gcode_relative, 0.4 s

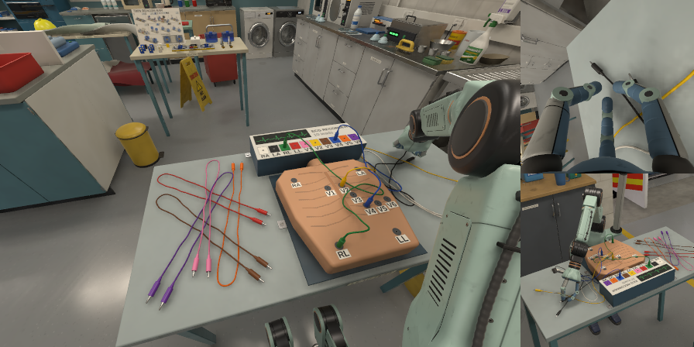R 513 -473 44, 40 -58 -71, -40 59 -70, 20, tips 0 -18 147, 16 9 147, -16 9 147. Base. Head -13 46. Camera 80 192 484, 68 -16 -72, -22 -97 0

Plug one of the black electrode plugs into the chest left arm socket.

G91 G1 X10.2 Y-13.6 Z-2.1 A0.0 B0.0 C0.5 S21.0
